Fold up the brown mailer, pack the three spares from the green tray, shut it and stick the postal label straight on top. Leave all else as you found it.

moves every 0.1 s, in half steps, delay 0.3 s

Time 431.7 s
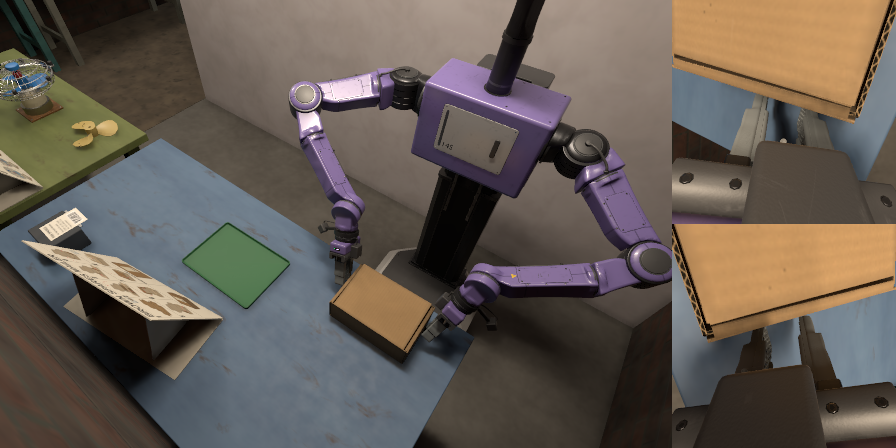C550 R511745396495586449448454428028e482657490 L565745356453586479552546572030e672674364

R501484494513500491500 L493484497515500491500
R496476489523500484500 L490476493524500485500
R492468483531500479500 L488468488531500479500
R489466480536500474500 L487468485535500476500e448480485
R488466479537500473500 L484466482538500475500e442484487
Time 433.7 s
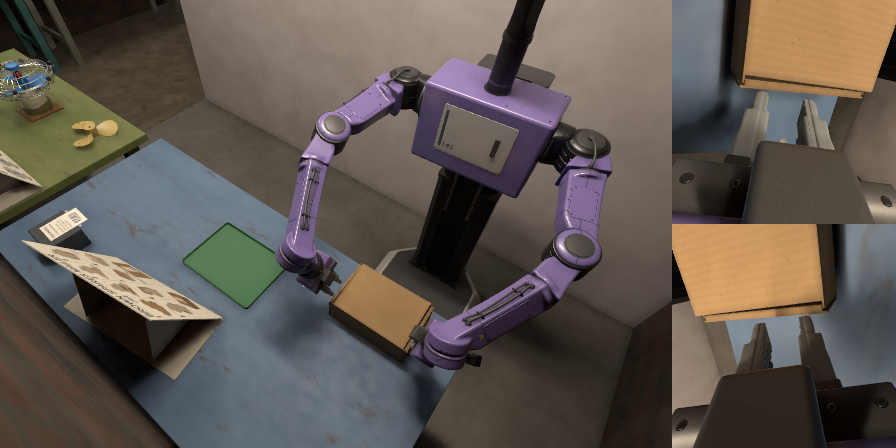C550 R503730383541590513446535424028e500657454 L556730345499590543554465576030e627665365

R505520542462500526500e424466608 L537522521462500526500e635508473
R514522542456498528500e439472604 L534522526458500529500e629510486
R519526535455500530500e456478592 L524526529457500531500e615508497
R523530528456500528500e467484577 L518530528457500531500e599512505
R522534523456500528500e477492564 L514536528457502531500e587516511
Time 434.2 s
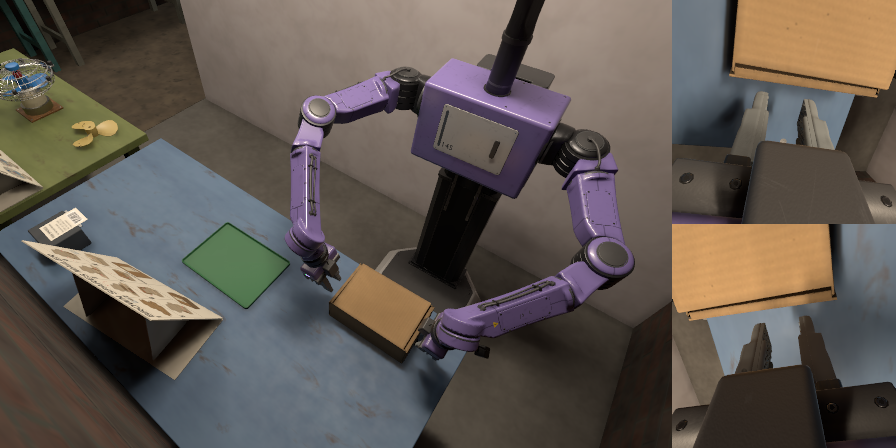C550 R503734389527596494442511419028e488651471 L561734348486596523558489581030e648666360

R521538521458498529500e484500550 L514536528457502531500e575518514
R521538521457498531500e487512543 L512538527457500531500e562524517
R520536518458498529500e489530539 L511538525458500529500e554530520
R520526509467500520500e493532525 L502528521470500522500e533526515
R516514499482500511500 L493514515483502512500
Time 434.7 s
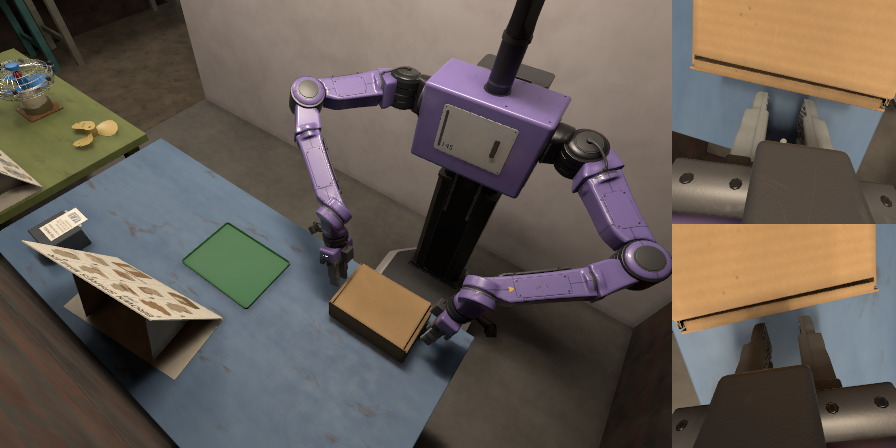C550 R508742395504592462444470422028e483650485 L565741354462592491555530578030e667670362

R510504492 L488502508
R509502491 L490502507
L490500507
R510498493
hold
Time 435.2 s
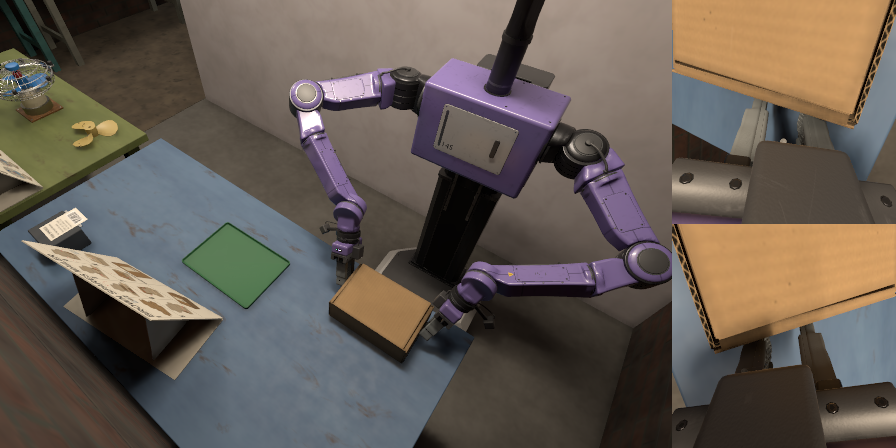C550 R511745395494586449448454428028e482654488 L565745357453586479552546572030e671673364

hold
hold
R510494493502498495500 L490494507507500499500
R509488491509498491500 L489488506511500494500
R505478485518498484500 L485478500520502489500
R502472481525498478500 L480472495529502485500
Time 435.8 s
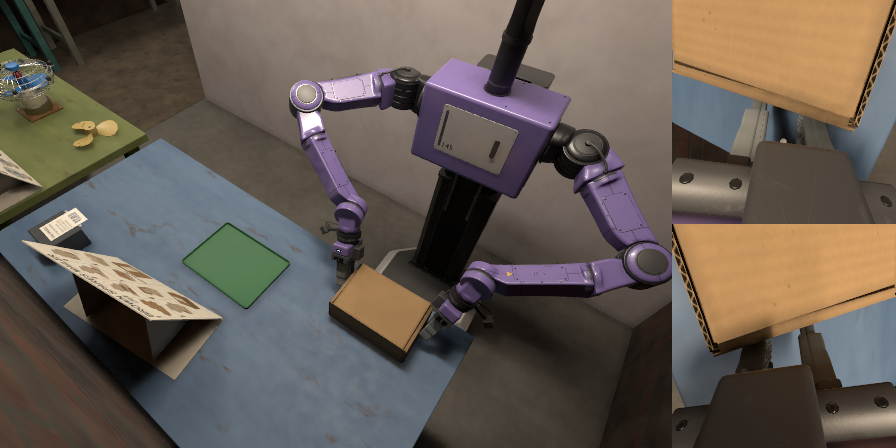C550 R511745395494587450448455428028e482654487 L565745357454586478552545572030e670673364

R497466477529498474500 L479468493535502481500
R497466477532498473500 L477466492539502478500
R496466474532500473500 L476466489539502478500
R495466473532500473500 L475466487539500478500e431490493
R494468471533498471500 L475468487539500478500
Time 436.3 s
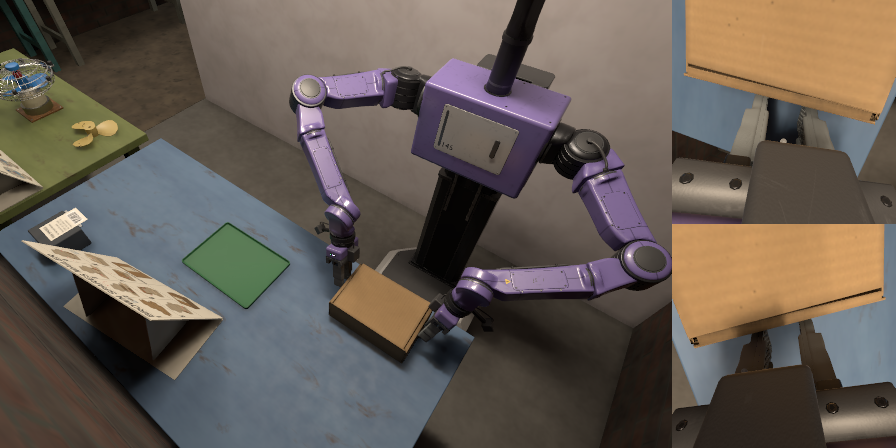C550 R509740393507595468443477421028e484646481 L563740354467594496557523579030e662668361

R494472469533498471500 L475472487539500478500
R488478473535498472500 L479476479537500477500
R485478471534500474500 L479478473535500476500
R482480472533500475500 L479480473534500478500
R484482473532500477500 L480482476531500479500
